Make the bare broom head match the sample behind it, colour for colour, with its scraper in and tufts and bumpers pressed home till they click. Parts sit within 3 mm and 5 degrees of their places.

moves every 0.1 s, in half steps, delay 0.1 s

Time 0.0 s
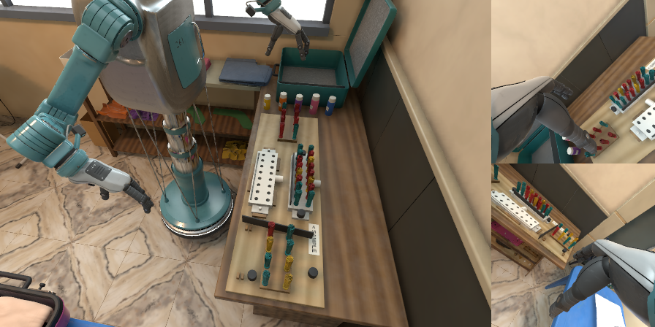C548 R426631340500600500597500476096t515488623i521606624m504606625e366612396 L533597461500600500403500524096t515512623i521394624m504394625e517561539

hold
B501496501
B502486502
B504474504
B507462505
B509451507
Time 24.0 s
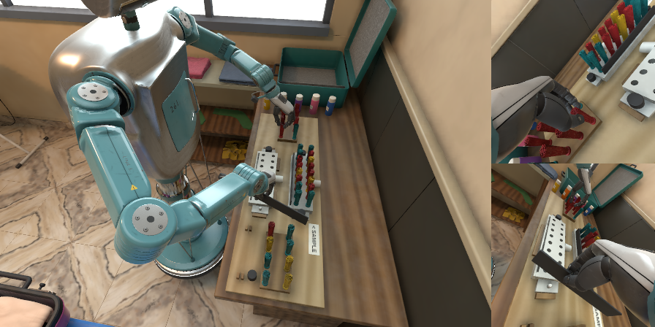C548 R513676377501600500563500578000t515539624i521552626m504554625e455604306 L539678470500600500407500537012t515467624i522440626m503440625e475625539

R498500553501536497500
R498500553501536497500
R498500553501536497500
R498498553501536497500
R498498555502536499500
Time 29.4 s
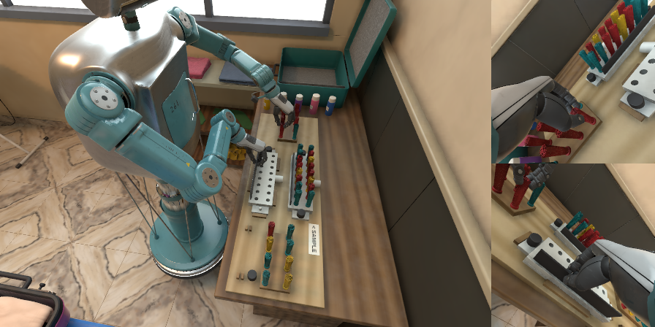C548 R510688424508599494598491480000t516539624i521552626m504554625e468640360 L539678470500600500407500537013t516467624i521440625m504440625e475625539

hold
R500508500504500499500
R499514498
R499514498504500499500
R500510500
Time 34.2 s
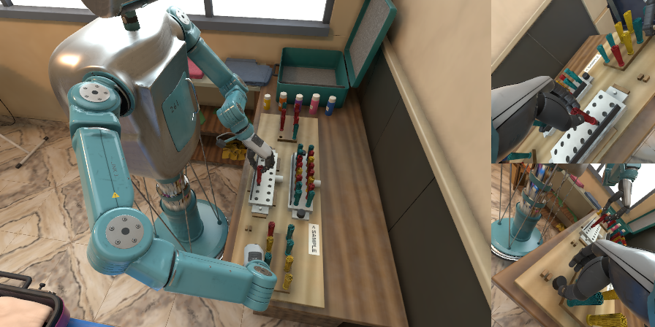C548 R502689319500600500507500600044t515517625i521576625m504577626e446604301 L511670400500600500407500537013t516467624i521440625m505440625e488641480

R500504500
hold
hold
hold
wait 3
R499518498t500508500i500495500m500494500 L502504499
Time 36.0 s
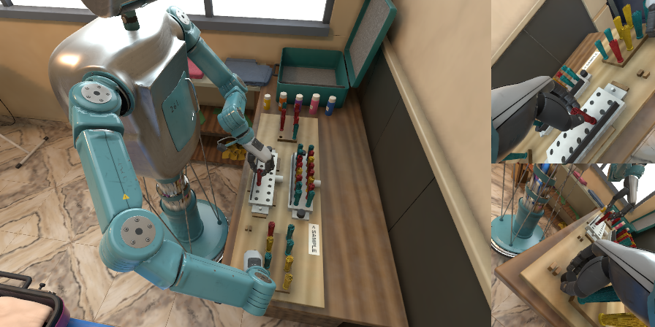C548 R502696318500600500506500600024t515526624i521563625m504566625e448608303 L511675400500600501407500537013t516467624i521440625m505440625e487642481

Rt501517496i500493497 L500506500t500495499i500503499m500502499
Rt501516496i500491497m500494498 L500508500t500501500i500499500m500499500
Rt501518495i500489497m500493498 L502506499t500501500i499499500m500499500
R500496500t502521493i499488496m500492497 Lt500501500i499498500m500498500
R500476500 L502494499t500502500i500498500m500497500
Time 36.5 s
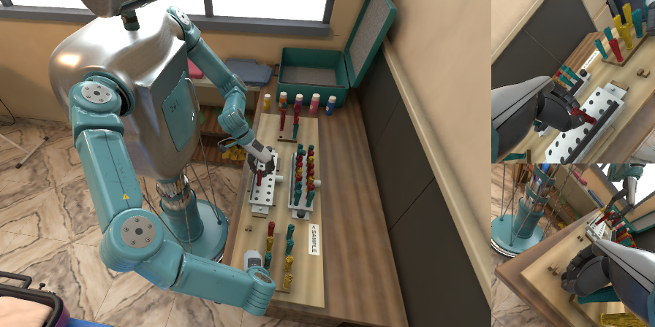C548 R502696318500600500506500600019t515530624i521563625m504566625e447608303 L512676400500600500407500537017t515470625i520438626m504438626e487642481

R501450502500504500500 L502484499t500505500i500494500m500494500
R502432512500512500500e473456475 L503464501t500507500i500493500m500493500
R503428524501520502500e471452475 L503452510t500505500
R504430532501524502500t502521493i500487496m501491497 L516462543
R504434534502528499500t502524492i500485495m501490497 L529482581i501499500
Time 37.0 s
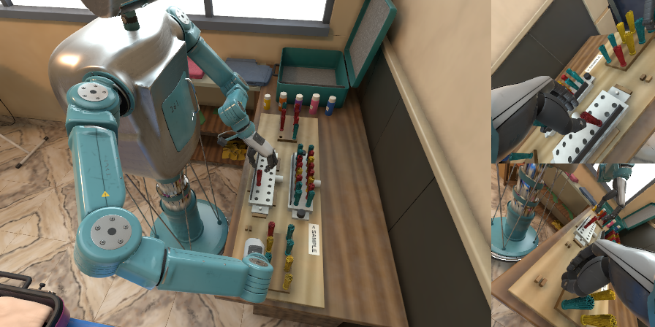C548 R503679322500600499519501598019t516530624i521563625m504565625e440597297 L513667404500600500407500537031t515476625i520430626m504430626e490640483

R507442536502530499500t502523492i499486495 L535496600
R508452537500532500500t501520493i499488496m500492497 L536502602e499484603
R506464538500532500500t502523492i499487495m500491496 L535504600e496478602
R506474540502534499500t502521493i499487496 L537502599e489474600
R507484542503536501500t502524491i499486495m500490496 L538502601
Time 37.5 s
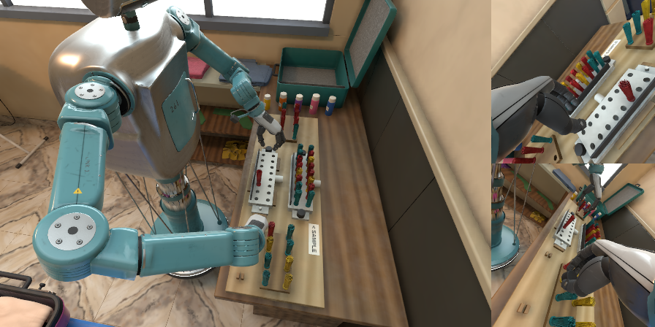C548 R505668333500600499547500588019t516530624i521562625m504565625e432592295 L523667431500600500407500537032t515476625i521430626m504430626e488636511

R507492542500536500500t502527489i499484494 L536502602
R507498542500534500500t502529489i499483494m500489496 L536504602
R507500542500534500500i499482493m501489496 L537504599
R507500544500536500500t502528489 L537504599
R505500544502536499500 L536502602
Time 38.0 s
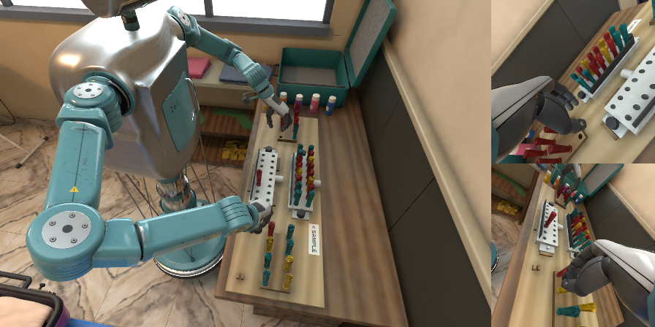C548 R507667344500600499573501568018t516530624i520562625m504565625e433590295 L533668458500600500407500537032t515476625i521430626m504430626e480625534

R505500544502536499500 L536502602
R507500542500536500500 L534504596e471444555
R509506541500536500500 L528512575
R509512541500536500500e535518512 L521516552
R506520540500536500500 L510518526
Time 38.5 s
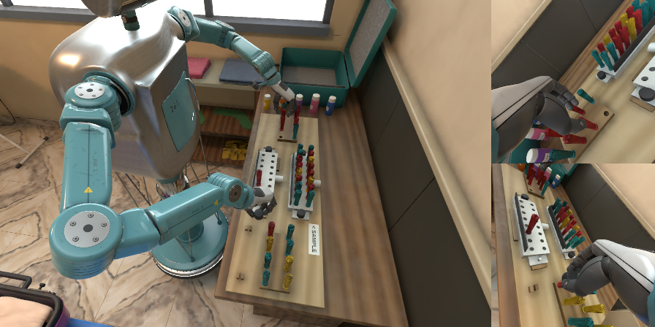C548 R508668356499600499591501541019t516530624i520562625m504565625e439594297 L541670481500600500407500537032t515476625i521430626m504430626e474614547

R508526539501536497500 L504516511
R508530539502536499500 L501512502
R507530542500534500500
R507532542499534498500
R506532540499534498500t501525490i500484494m500490496
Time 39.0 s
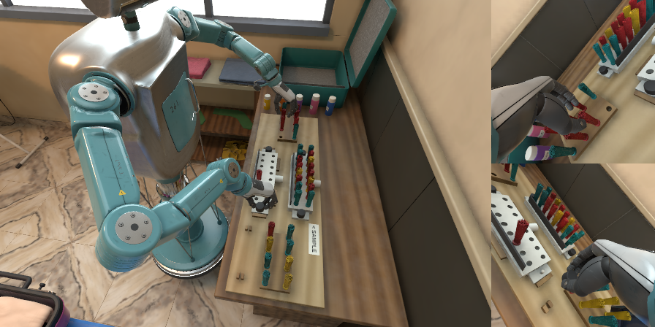C548 R510676367500600500600500509019t516530624i520562625m504565625e451605304 L542673482500600500407500537032t515476625i521430626m504430626e473614547

R506532540500534500500t501527490m500489496
R508532537500532500500t501528489i500483493m501489495
R505536530500524500500t501525491i500484495m501490496
R502538518500514500500t502528489i500483493m501489495e517526528
R500532506t502525491i499485495m500490496
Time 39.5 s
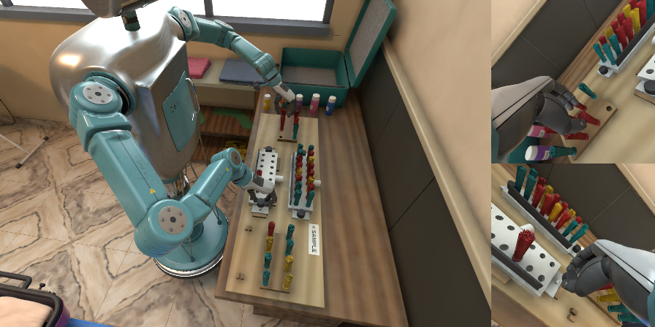C548 R512685375500600500599500484018t515530624i521562625m504565625e459617314 L542672482500600500407500537032t515476625i521430626m504430626e473614547

R501522502t501524491i499486495
R500514500500500500500
R500506500m501490496
R500502500
hold
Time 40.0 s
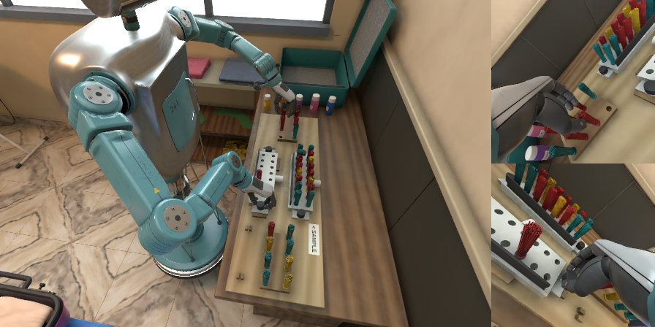C548 R512689376500600500599500484019t515530624i521562625m504565625e459618315 L542672482500600500407500537032t515476625i521430626m504430626e473614547

hold
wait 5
R501502502 L498516501498500501500t500494500i500506500m500506500
R501504502 L496530501
R499508503 L498528501t500494500i500507500m500506500
R499510503 L500518500t500495500i500507500m500506500
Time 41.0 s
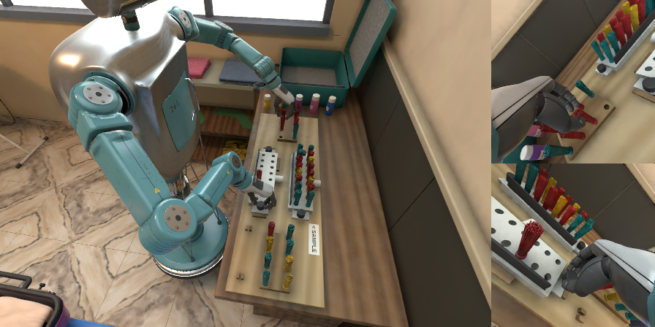C548 R512689376500600500599500484019t515530624i521562625m504565625e459619316 L541677482500600500407500537020t515471625i521436626m504436626e472616546

R500514500 L500510500t500495500i500507500m500506500
R500516500 Lt500499499i500502499m500506499
R500510500 Lt500495498i499504498m500501499
Lt501487496i499508497m500502498
L500500500t502481495i499511497m500504498
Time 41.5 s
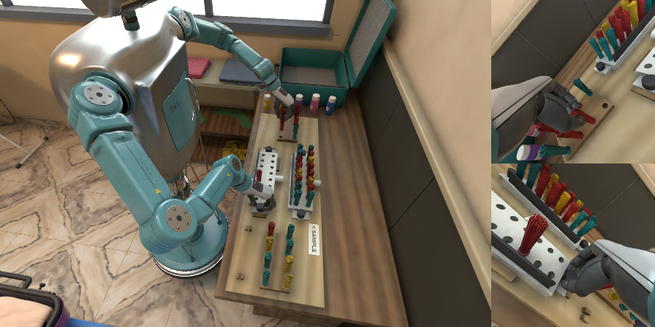C548 R512692376500600500599500484019t515530624i521562625m504565625e459620316 L541678482500600500407500537014t515469624i521440625m504440625e472616546

Lt502483495
R500502500t502524492 Li499512496m500505498
R500512500 Lt501484495m500506498
R500522500 Li499513495
R500526500t503526490m501489495 Lt501483494
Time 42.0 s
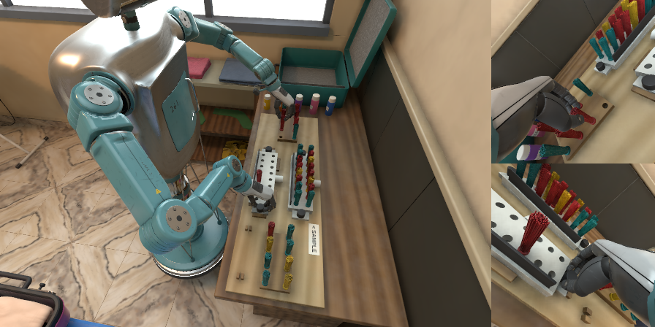C548 R512694376500600500599500484018t515530624i521561624m504564624e458621317 L541678482500600500407500537013t515468624i521440626m504440625e472616546

R498528501t503528489i499484494
Rt503529488m500491497 Lt502482494
Rm500492498
hold
hold
R496512499t501515496i500492498m500496499 L502476499
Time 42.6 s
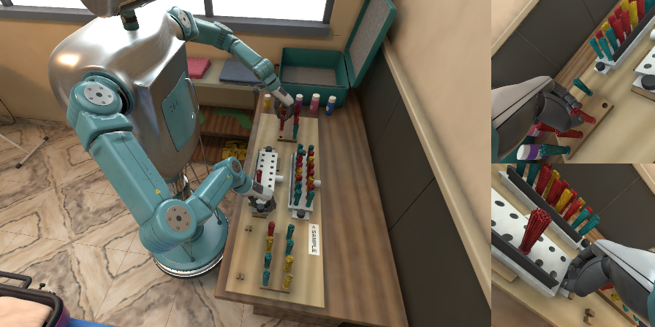C548 R512695376501600500599499484016t516530624i520560624m504563624e458622317 L541678482500600500407500537013t515468624i521440626m504440625e472616546

R496504499t500499500i500499500m500499500 L501450497
R496504499i500501500m500501500e504496501 L497434484
Rt500499500i500501500 L487432466
Rt500499500i500502500m500502500 L475450441
Rt500498500i500502500m500502500 L466474418
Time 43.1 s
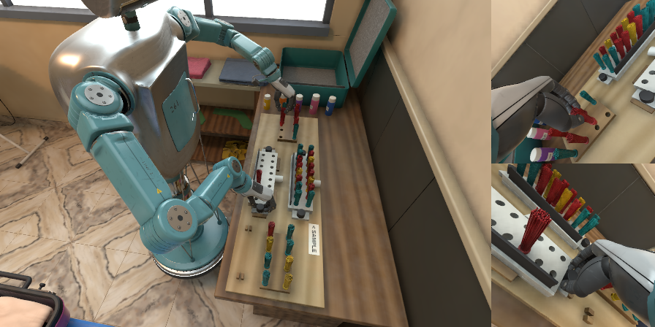C548 R512694376500600500599500484022t516528624i521563624m504565624e459621317 L538663475500600500407500537013t515468624i521440626m504440625e475614546

R500500500t499494500i500507500m500507500 L463486407
R500492500t499494500i500509501 L462486405e542542439
R502470499t499495500i500509501m500504501 L463490407
R505448496t499499500i501507501m500500501 L463494407
R521438473500494500500i501501500 L460498406
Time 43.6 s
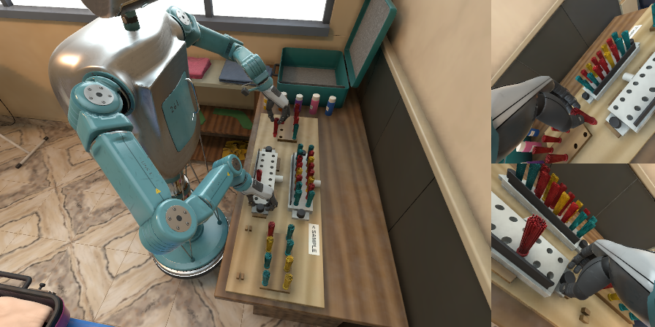C548 R512690376500600500599500484036t515522624i521573625m504572625e459620316 L529660452500600500407500537013t515468624i521440626m504440625e484624533

R538434448500488500500i500498500 L460500406
R548436433500486500500e487434458 L462504405
R553440429500486500500 L463508407
R558452423500486500500 L461510408e515522407
R558464423500484500500 L462512413
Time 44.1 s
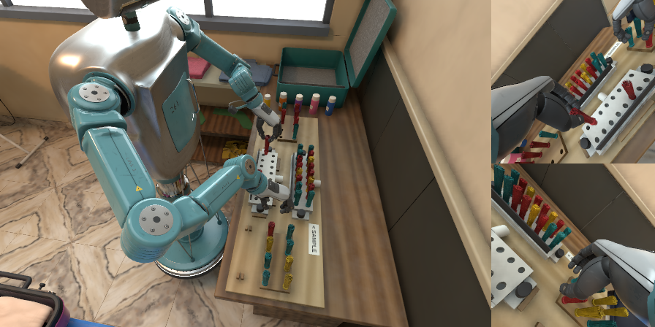C548 R525673358500600500600500496034t515522624i521572625m504571625e455603305 L517662424500600500407500537012t515468624i521441625m503440626e492636503

R547482435500486500500m501501500 L475526441t501482494m501506497
R536500453500490500500 L488540474
R521510474 L498536492
R509512489 L499524498
R503510495 L500514500
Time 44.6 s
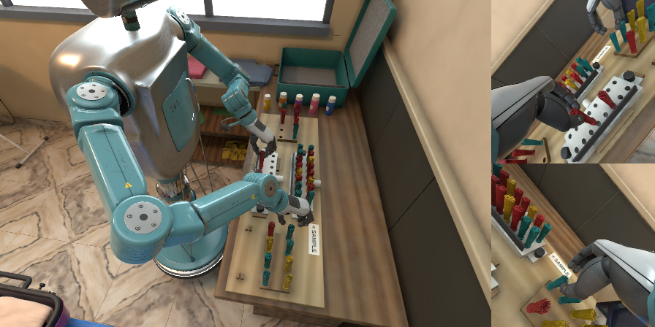C548 R533671348500600500600500504035t515522624i521572625m505572625e454599304 L514669416500600500407500537012t515468624i521441625m504440625e490639496

hold
R500502500 L501502502
hold
R500500500500498500500
hold
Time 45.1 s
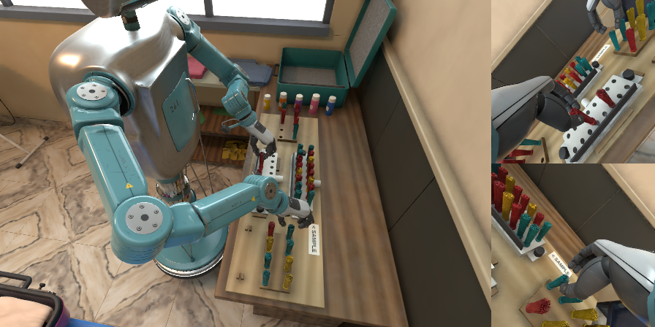C548 R533672347500600500600500504035t515522624i521572625m505572625e454600304 L514670416500600500407500537012t515468624i521441625m504440625e489640497

hold
hold
R500516500500502500500t500504500i500495500m500495500 L499504498
R500530500 L501508496
R500528500t500504500i500495500m500495500 L501512496
R500518500t500504500i500495500m500495500 L499512498
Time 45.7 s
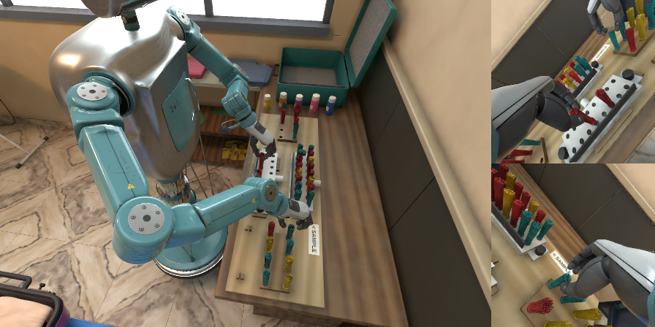C548 R533676347500600500600500504027t515525624i521567625m505567625e454602305 L514671415500600500407500537012t515468624i521441625m504440625e489640496

R500510500t500504500i500495500m500495500 L498516501
Rt500504500i500495500m500495500 L501520502
Rt500504500i500495500m500495500 L501514502
Rt500504500i500495500m500495500
Rt500502499i500498499m500499499
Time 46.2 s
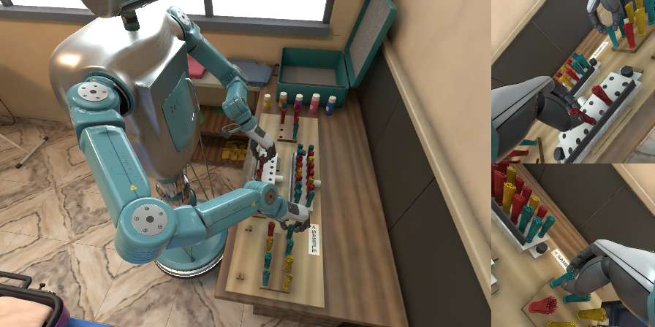C548 R533678347500600500600500504016t515530625i521561626m505561626e455603305 L514675416500600500407500537012t515468624i521441625m504440625e487641497

Rt501510497i500495497m500498498
Rt502517495i500491497m500496498 Lt501486496i499509497m501505498
Rt502518494i499489496m500495498 L500504500t500495499i500503499m500502499
R500496500m500494498 L500510500t500501500i500499500m500499500
R500474500i499488496 Lt500501500i500499500m500499500
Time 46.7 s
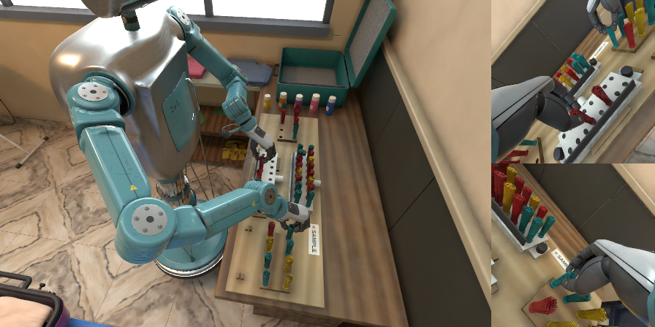C548 R533678347500600500600500504013t516532624i521560625m504560625e455603305 L514675416500600500407500537013t515468624i521441625m504439625e487641497

R499450503t501516495 L502500499t500502500i500498500m500498500
R492434515e495470489 L502494499t500502500i500498500m500498500
R483430533e500468492 L503484497t500505500i500493500m500494500
R471450561e509484501 L502466499t501506500i500492500m500493500
R459474582e518502511 L503452510t501504500
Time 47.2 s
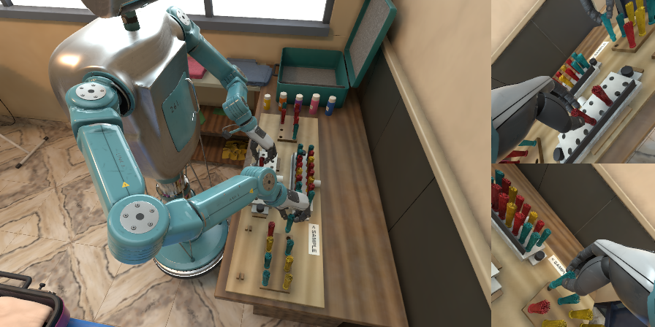C548 R531664352500600500600500504013t516532624i521560625m504560625e454597304 L514674415500600500407500537024t514473625i521435625m504434626e488640496

R453486592e527510519 L515462541e515478535
R454488594e535514525 L528480575
R455492596500500500500e542516533 L536494594
R452498595e546520540 L537500597
R451506593e549528550 L535502598
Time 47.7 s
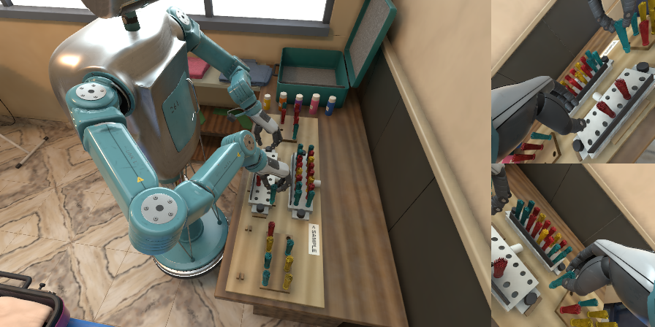C548 R518660377500600500600500504013t516532624i521560625m504560625e464601311 L521667432500600500407500537031t515476625i521431626m504430626e488634515

R456516587e546534555 L535502598
R470532560e528534544 L537502597
R486542528e510530524 L537504597
R494538508e499522509 L537504597
R498524501e497512503 L537504597
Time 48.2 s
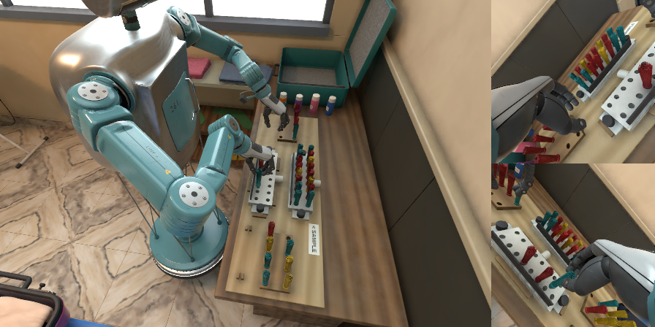C548 R510667393500600500600500504013t516532624i521560625m504560625e470609321 L530667458500600500407500537031t515476625i521431626m504430626e480621538

R500512500 L537502597
R500508500 L535502598
L537502597
L536504594
L528510575
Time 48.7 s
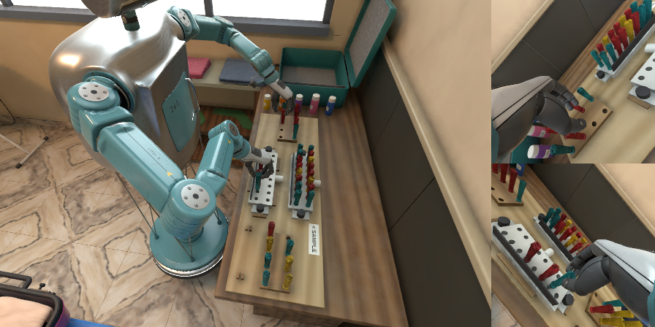C548 R510670393500600500600500504013t516532624i521560625m504560625e470610321 L540668485500600500407500537031t515476625i521431626m504430626e471607551

L518518551
L508520527
L503516510
L501510502
hold
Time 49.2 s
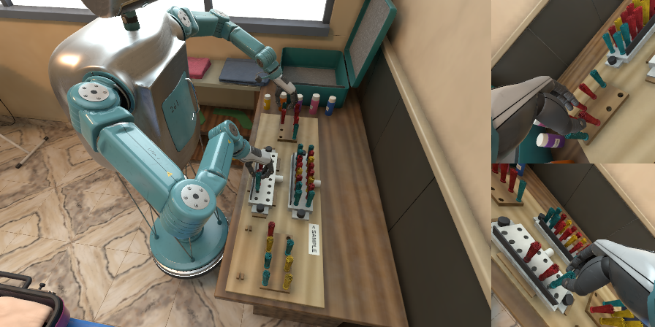C548 R510670393500600500600500504013t516532624i521560625m504560625e470610321 L544672495500600500407500537031t515476625i521431626m504430626e469606552

hold
Rt500516495
hold
hold
R500504500 L499516498t500494500i500506500m500506500
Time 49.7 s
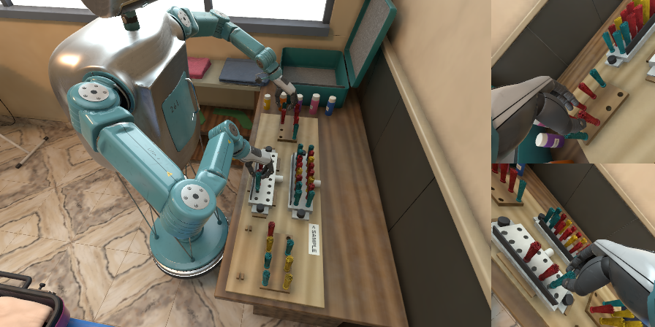C548 R510670393500600500600500504013t515532624i521559625m504560625e470610321 L543672494500600500407500537031t515476625i521431626m504430626e469606552

R501506502 L499530498
R501510502 L500530500t500494500i500506500m500506500
R500512500 L500518500t500495500i500506500m500506500
R500516500 L500508500t500496500i500506500m500506500
R500518500 L500504500t500500499i500502500m500506500
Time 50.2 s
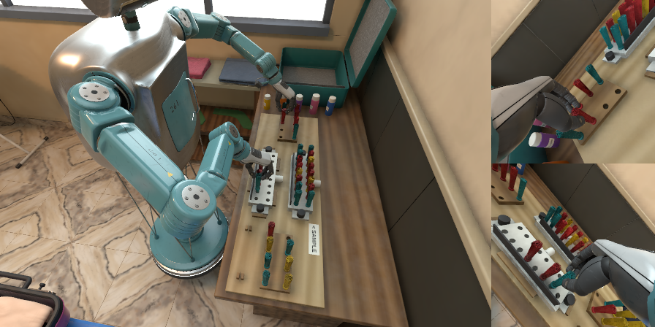C548 R510672393500600500600500504013t515532624i521559625m504560625e470611321 L543678494500600500407500537016t515469625i521438626m504438626e470609551

R500512500 Lt500495499i500503499m500502499
Lt501487496i499507497m501502498
Lt502480494i499511496m501504497
Lt502480493m500506497
R500502500t500513496i499491497m500495498 Lt502482494i499512496
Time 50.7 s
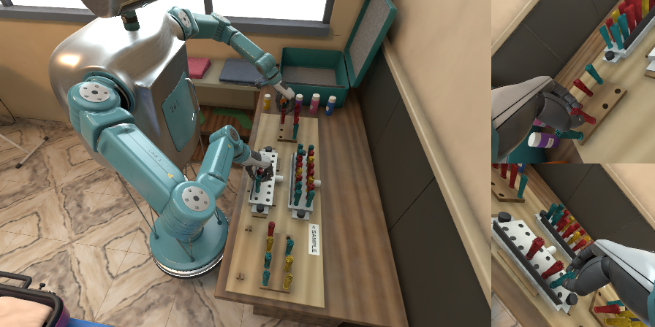C548 R510674393500600500600500504013t515532624i521559625m504560625e469612321 L543678494500600500407500537013t515468624i521440625m504440625e470609551

R500506500t500504499i500497499m500498499
R500510500t500499500i500501500m500501500 L500496500
R503506501t500499500i500501500m500502500 L500474500
Rt500499500i500502500m500502500 L501450496
R502494499t500498500i500502500m500502500 L494434481
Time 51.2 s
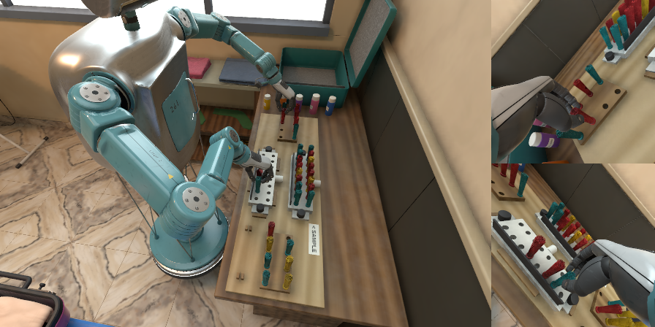C548 R510676393500600500600500504017t515530624i521561625m504561625e469613322 L543676494500600500407500537013t516467624i521440626m503440625e470608551

R502484499t500494500i500507500m500506500 L484432463
R501464497t500494500i500507500m500507500 L473452435
R503452491t501496500e504470486 L466478412
R516464457e485464465 L463488401e538544461
R528482422i500501500e462464445 L460490399
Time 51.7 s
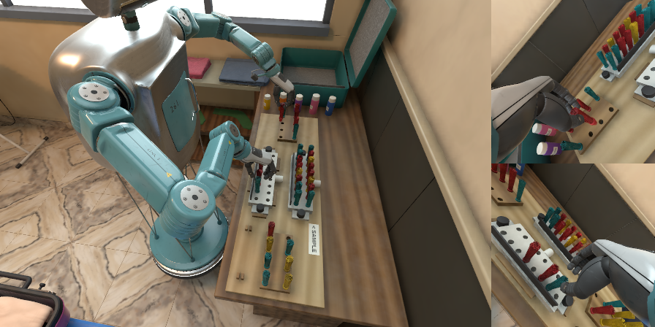C548 R511668392500600500600500504030t515524624i521569625m504569625e469607318 L537662478500600500407500537013t516467624i521440626m503440625e475611547

R533496404e448466441 L461490401
R534502401e446472448 L461490401
R534502401e448474455 L461492401
R534504401e453476462 L463498401t501483494
R534504401e457478469 L463500401
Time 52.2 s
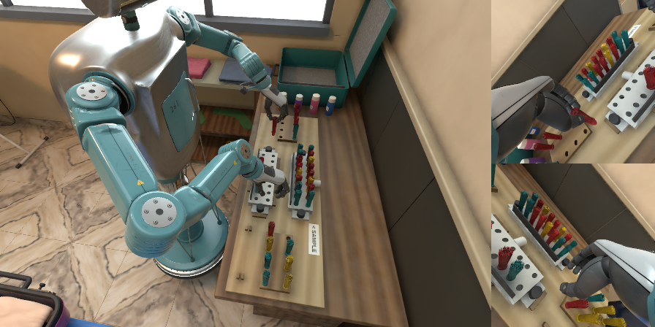C548 R520667366500600500600500504031t515524624i521569625m504570625e455600305 L526660451500600500407500537013t515467624i521440626m503440625e487625528

R534504401e463480476 L461504401
R534504401 L461508401
R532506406 L463516407
R525512427 L474530437
R518516450 L487540471
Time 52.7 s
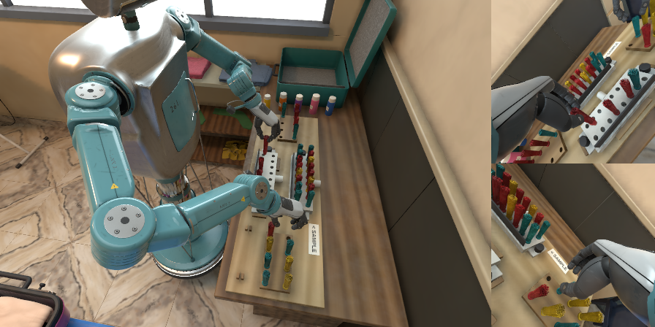C548 R529669340500600500600500504031t515524624i521570625m504570625e448596300 L516663425500600500407500537012t515467624i521440626m503440625e491635505

R509518476 L495536491
R504516492 L499524498
R499510498 L500516500
R500504500
L501502502
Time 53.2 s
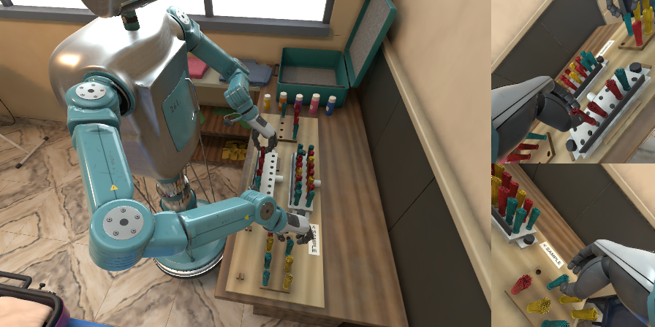C548 R531673335500600500600500504031t515524624i521570625m504570625e448597300 L515670423500600500407500537012t515467624i521440626m503440625e489637505

hold
hold
hold
Lt500483494
hold
hold
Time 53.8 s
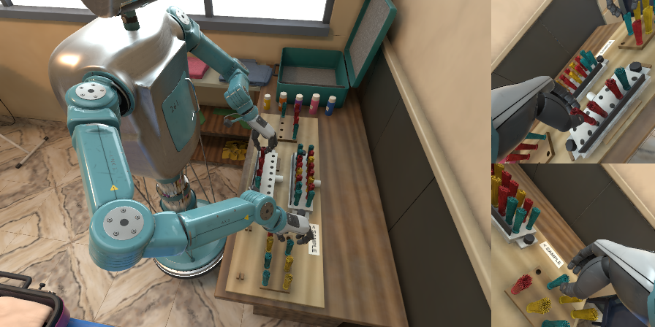C548 R531673335500600500600500504031t515524624i521570625m504570625e448597300 L516670423500600500407500537012t515467624i521440626m503440625e489637505

R502514499t500505500i500495500m500495500 L499504498
R501528497 L497506497e504498499
R501528497i500494500m500495500 L497510499
R500520500t500503500i500494500m500495500 L500512500
Rt500503500i500494500m500495500 L498518501
